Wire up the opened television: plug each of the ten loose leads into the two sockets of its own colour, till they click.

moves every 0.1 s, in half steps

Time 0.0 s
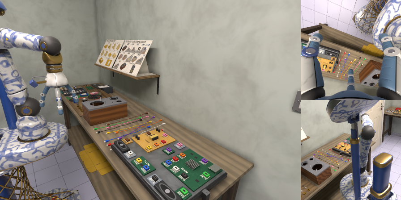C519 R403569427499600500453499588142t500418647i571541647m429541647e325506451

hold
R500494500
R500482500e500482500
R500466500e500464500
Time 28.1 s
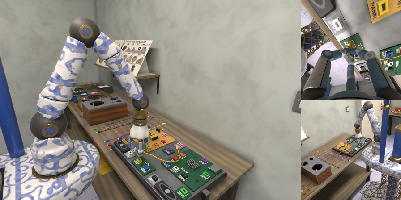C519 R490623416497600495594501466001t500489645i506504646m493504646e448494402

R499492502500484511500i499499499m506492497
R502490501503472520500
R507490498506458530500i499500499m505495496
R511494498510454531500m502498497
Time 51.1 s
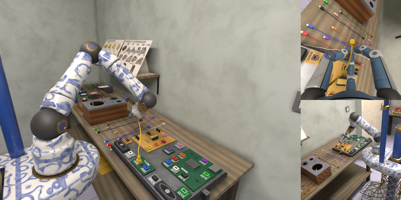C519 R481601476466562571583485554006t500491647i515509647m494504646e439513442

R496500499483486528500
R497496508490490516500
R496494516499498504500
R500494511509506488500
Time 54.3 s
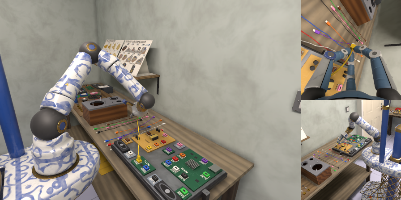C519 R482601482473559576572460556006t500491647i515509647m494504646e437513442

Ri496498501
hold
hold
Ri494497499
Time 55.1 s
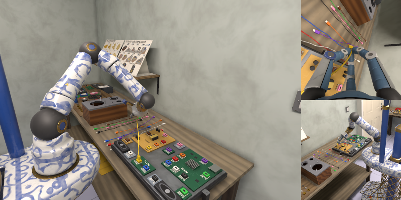C519 R482601482473559576572460556002t500491647i509505648m494504646e437513442

Ri497498499
Ri495498497
Ri494498497
Ri493498496
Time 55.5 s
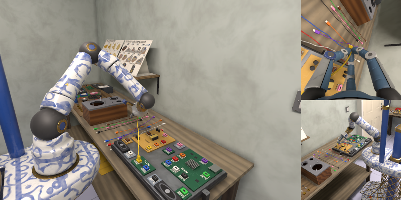C519 R482601482473559576572460556001t500491647i509505648m494504646e437513442

Ri492498496
R501500496i491498495
R503500480499500502500i495498498
R505498462494504504500i498498499e506498496
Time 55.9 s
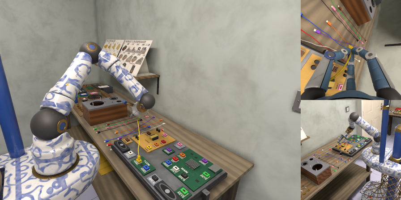C519 R482602480473559576572460557001t500491647i508505647m494504646e438513442

R511496451483514511500i498499499e496492494
R515498448469524521500i499499499e488488491
R518496451459534525500e477488494
R521494454454540526500e470492502
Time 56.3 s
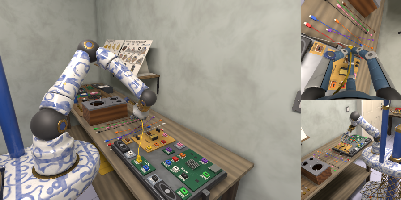C519 R486601469477571567585482549001t500491647i508505647m494504646e435510440

R521494459453546525500e469498510
R523496461453548523500e471506515
R523496461455550520500e473514522
R523496459458554517500e475522527
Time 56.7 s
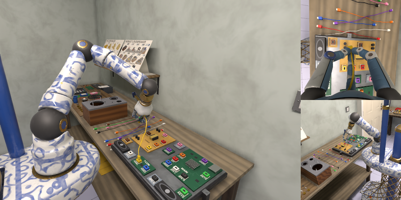C519 R491600459484587546598510516002t500491647i508506647m494504646e429511443

R524496462459556513500e476528530
R524496462459556508500e480534533
R524500462459558507500e483540536
R523504461461558503500e488548538
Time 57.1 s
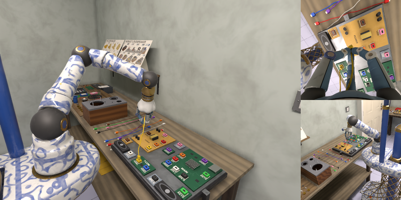C519 R497600450492597523594515469002t500491647i508506647m494504646e425519450

R523514461465556498500e490554539
R520526467470550495500e495556537
R516542474478536496500e502550529
R511554481489520496500e507542522
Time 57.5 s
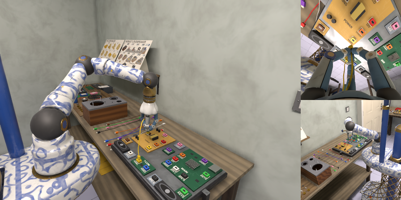C519 R501604443499600503578503438002t500491647i509506647m494504646e424530458

R506550489496510499500
R501538496498502499500
R500520500
hold
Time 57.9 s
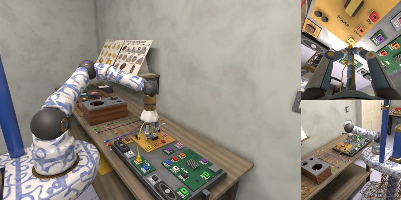C519 R502614441500600500574500433002t500491647i509506647m494504646e426535460

hold
hold
hold
R500502500500480500500
R500504500500458500500
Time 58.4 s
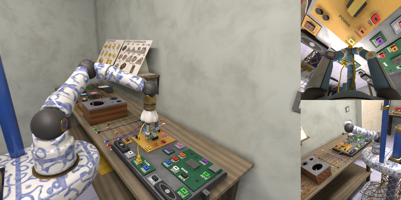C519 R502614441500600500581500441002t500491647i509506647m494504646e426534460

R500502500500444500500e500486494
R500500500500436500500
R498502499500434500500
R498502499500432500500e504482489
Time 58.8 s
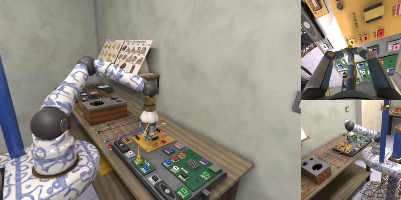C519 R502615441500600500599500486002t500491647i509506647m494504646e426530457

R500500500502432501500
R500502500500432500500e505480487
R501500498501434498500
R500500500501434498500e505480487
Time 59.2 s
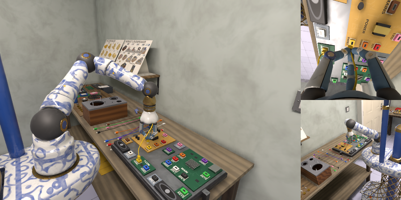C519 R502615441500600500593500537002t500491647i509506647m494504646e427525454

R500502500500432500500
R499502502500432500500
R500500500500432500500e505482485
R501500498500432500500
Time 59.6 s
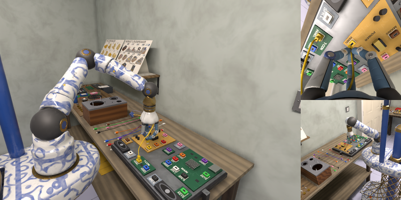C519 R502616441500600500562500578002t500491647i509506647m494504646e428521451

R500502500500432500500
R500502500500432500500e506480483
R500500500500432500500
R500500500500432500500e506482483
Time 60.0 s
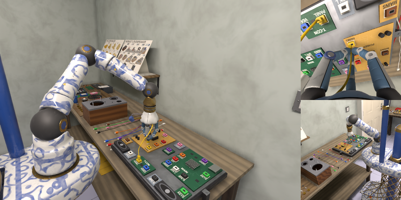C519 R502616441500600500515500599002t500491647i509506647m494504646e431516447

R500502500501434498500
R500502500501434498500
R500500500500434500500e509482482
R500500500500436500500
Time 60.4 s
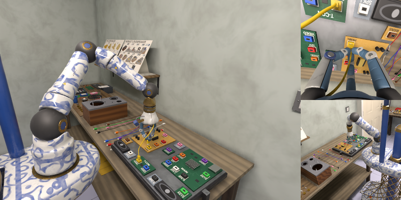C519 R502617441500600500471500596002t500491647i509506647m494504646e433512443

R500504500500448500500
R500506500500464500500
R501508503500482500500
R502508505
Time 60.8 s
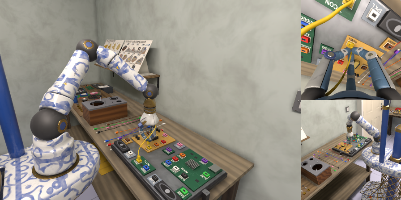C519 R502618441500600500444500583002t500491647i509506647m494504646e435510440

R501506504
hold
hold
R501500498500520500500e491508512
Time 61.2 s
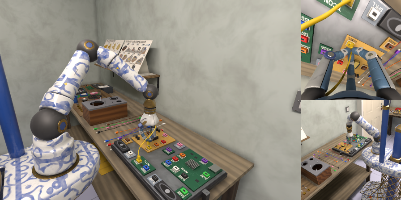C519 R502619442500600500446499584002t500491647i509506647m494504646e435511441

R501500498500540500500
R500500500498554499500
R498500499500564500500
R498500499500568500500e489522524
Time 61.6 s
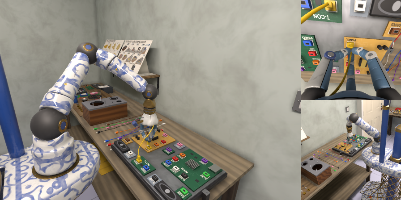C519 R502619441500600500480500598002t500491647i509506647m494504646e433514444

R500500500500568500500
R500500500500566500500
R501500498499566502500e492524521
R500500500499568502500
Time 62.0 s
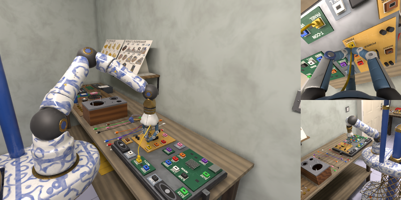C519 R502619441500600500537500593002t500491647i509506647m494504646e431519449

R499502502500568500500
R500500500500566500500e491522518
R501500498500566500500
R500502500500568500500
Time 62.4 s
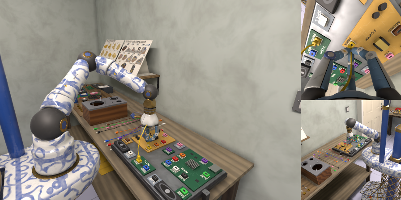C519 R502619442500600500578500562002t500491647i509506647m494504646e429523453

R500500500500568500500e492524516
R500500500500568500500
R500500500498566499500
R499500497500566500500e495522515
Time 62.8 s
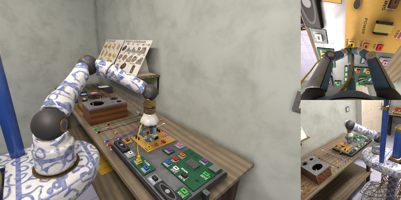C519 R502619441500600499599500515002t500491647i509506647m494504646e428528456

R499500497500568500500
R500500500500568500500
R500500500498568499500e495524513
R500500500500568500500
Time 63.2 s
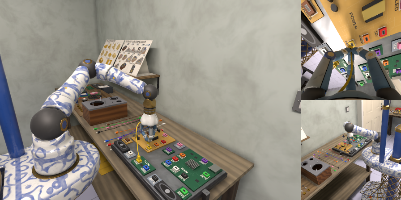C519 R502619441500600499595500470002t500491647i509506647m494504646e426533459

R500500500500566500500
R501500498500566500500e496524511
R500500500499566497500
R500502500498558499500
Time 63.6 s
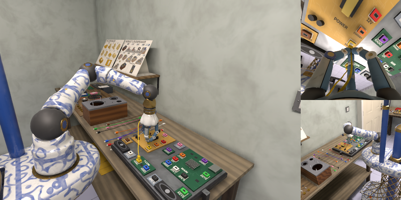C519 R502619441500600498565499424002t500491647i509506647m494504646e426538461

R500500500500546500500
R500500500500526500500
hold
hold
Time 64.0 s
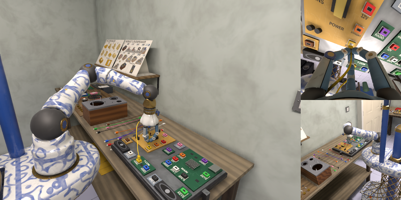C519 R502619441500600498551499414002t500491647i509506647m494504646e426539462

R500498500500500500500
hold
hold
R506504494512502509500
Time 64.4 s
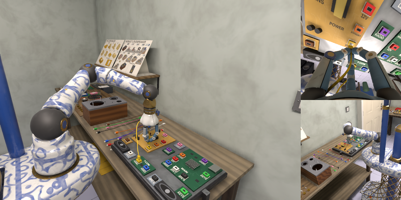C519 R502619442499600499551500414002t500491647i509506647m494504646e426539462

R513506488525502518500e570480477
R518504485527500520500
R515502488522500516500
R506500494514502509500
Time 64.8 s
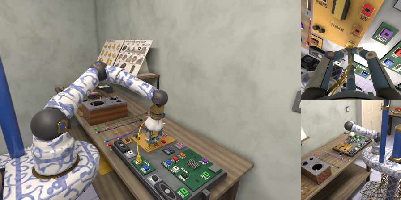C519 R505620439486598517549521415002t500491647i509506647m494504646e440535457

hold
hold
hold
hold
R498504499
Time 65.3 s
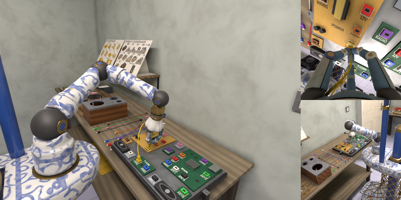C519 R505620439485597518548523415002t500491647i509506647m494504646e442535456

R496506501
R497504501
R498504499
hold
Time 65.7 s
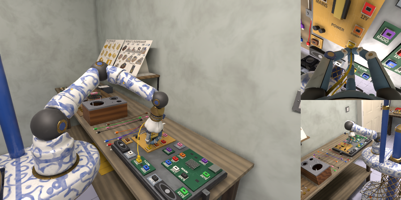C519 R504622439485597518548523415002t500491647i509506647m494504646e442535456

R501502498
R500504500
R500504500
Ri498498499
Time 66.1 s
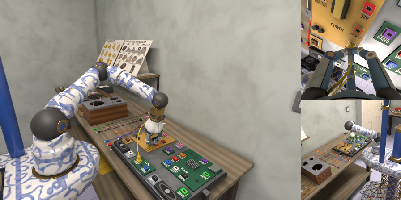C519 R504622439485597518548523415002t500491647i509506647m494504646e442535456

R501500498500502500500
R499500496500516500500
R500500494500530500500e496504505
R500500494500526500500
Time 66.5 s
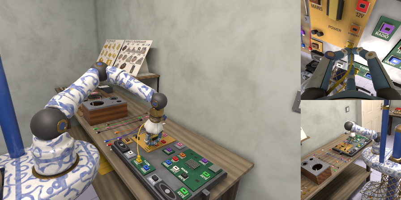C519 R504622438488597520536523409002t500491647i508505647m494504646e441536456

R499500497498516499500
R496500505491506495500t500502499
R494502511484500490500t500503498
R493502512481496489500t500504498
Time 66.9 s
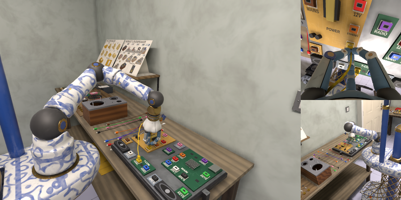C519 R504622439494599513533514407001t500491646i508505647m494504646e437537459

R493504512479496488500t500504498
R493504512479496488500t500505499
R491504512481496489500i497497499e453530519
R493506508i497494499
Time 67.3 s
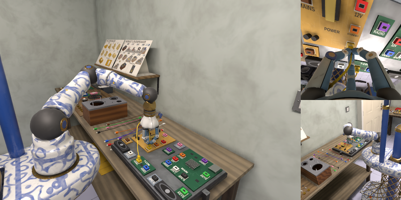C519 R503622441502600499536498407001t500493647i508507647m493505646e426541463

R497506503496498499500t500503500i496492498
Rt500501499i495489496
Rt500500499i494487495
Rt500499498i493486494
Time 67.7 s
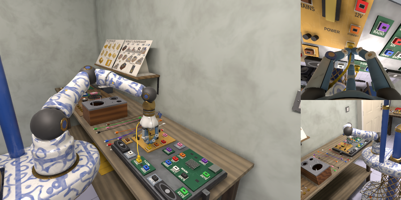C519 R503622441503600498536497407001t500492647i508504647m493504646e425542463

R497508503
R494510504t500501500i499501500
R494512504i499503499
R496516505
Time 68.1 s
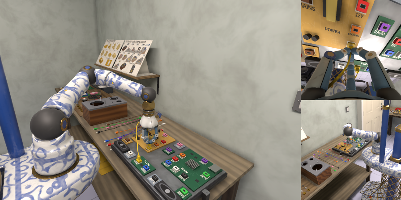C519 R502622442503600498536497407002t500491647i508506646m493504646e424542463

R497516503
R497516501
R497520501
R497520501t500502499
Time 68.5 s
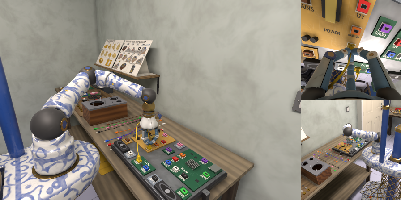C519 R502624442503600498536497407001t500491647i507506645m493504646e424543463

R496518501
R496522501t500503498
hold
Rt500503499
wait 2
R498514499t500500501m503498499
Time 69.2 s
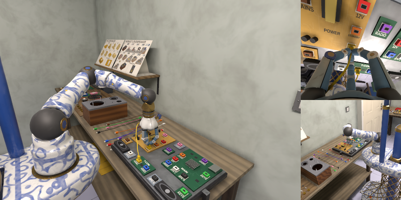C519 R502624442504600498536497407001t500492646i507506644m493504646e424543463

R498508499
R500504500
R501500498m502499499
R501500498t500501499m501499499
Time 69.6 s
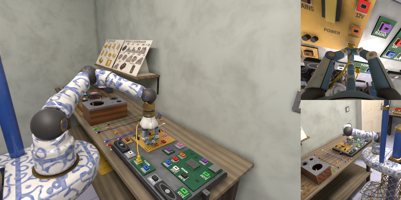C519 R502623442503600498536497407001t500491648i507506646m494504646e425542463

Rt500502498
hold
hold
R500500500500472500500t500502499e498498499
R500498500500444500500t500503499
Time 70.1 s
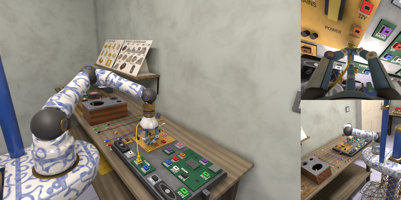C519 R503623442503600498550497413001t500491647i507506646m493504646e425542463

R498496499500434500500
R501496498500434500500t500502499e500482494
R501496498500434500500i499499500m503499498
R501498498500434500500t500501500m502499499
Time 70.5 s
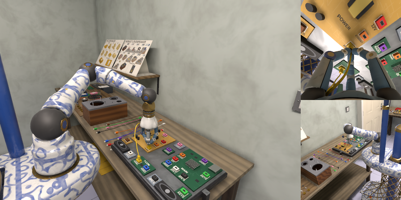C519 R503623441503600500586497448001t500491647i508507647m493504646e425538461

R501498498500434500500e505480491
R501498498500440500500
R500500500500464500500
R500498500500488500500
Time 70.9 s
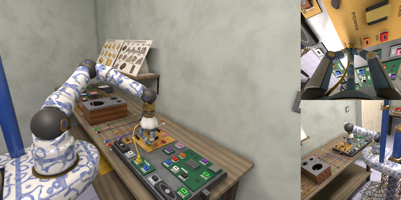C519 R503623441503600500598497481001t500491647i508507647m493504646e427534459

R500498500
hold
Rt500494499i506501500m495503500
hold
Rt500494499
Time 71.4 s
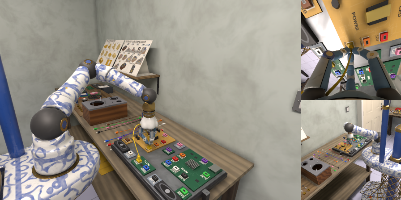C519 R503623441503600500598497481008t500487646i511507647m491505646e427534459

Rt500494499i505502500m495503500
Rt500494499i505503500m495503500
Rt500492499i505503499
Rt500490500i505503499m495503499
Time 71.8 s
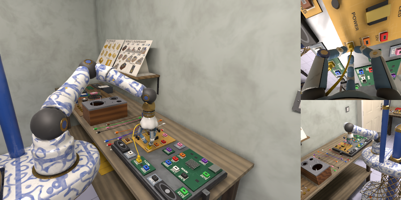C519 R503623441503600500598497481021t500480645i517510647m485508646e427534459

Rt500489501i505503499m495503500
Rt500489501i506504500m494504500
Rt500493501i507504501m493504501
Ri508504501m493504501
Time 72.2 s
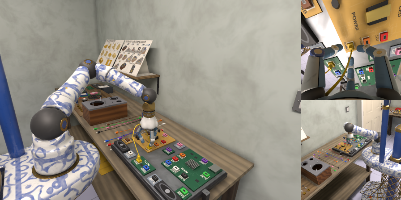C519 R503623441503600500598497481039t500467646i523513646m479512646e427534459

Ri506504501m493504501
Rm494504500
R500498500m495503500
R500482500
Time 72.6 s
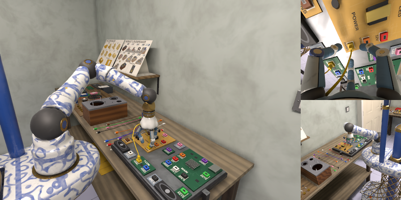C519 R503623441503600500598497481050t500466647i529517647m472516646e427534459

R500464500i501500500e491488495
R499450497e488482491
R501440498e487476489
R499426497e486470484
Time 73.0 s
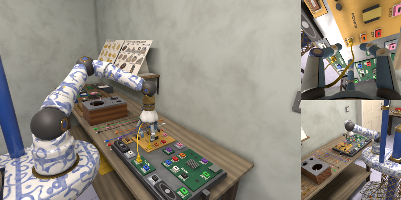C519 R503612441503600501598497481052t500466647i529517647m470517646e424529457

R496420492e483466481
R491424478e484464479
R487434465e484466479
R482450462e485472482
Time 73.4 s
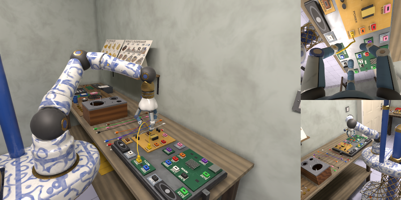C519 R501596437503600501598497481052t500466647i529517647m470517646e420521453

R481466459e486478484
R485480465e491484488
R489488472e494490494
R495494485
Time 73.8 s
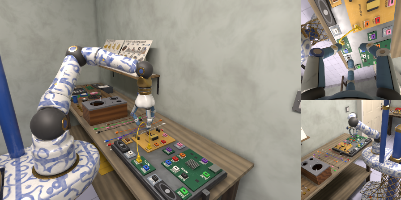C519 R498591430503600501598497481052t500466647i529517647m470517646e418517450

hold
R500500500
hold
Rt500509500i492495500m508495500
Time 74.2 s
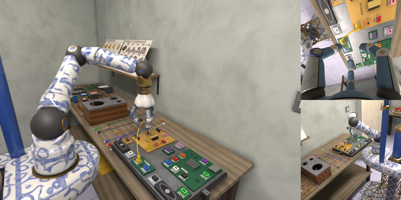C519 R497590429503600501598497481051t500466647i529517647m470517646e418517450

hold
hold
hold
hold
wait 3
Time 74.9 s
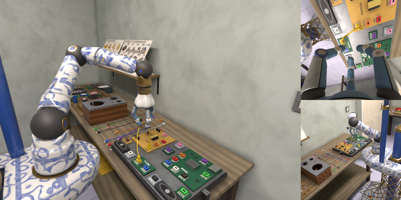C519 R497590429503600501598497481033t500475647i521512647m478512646e418517450

hold
hold
R494506487500482500500
R489510477500464500500
R487510476498450499500
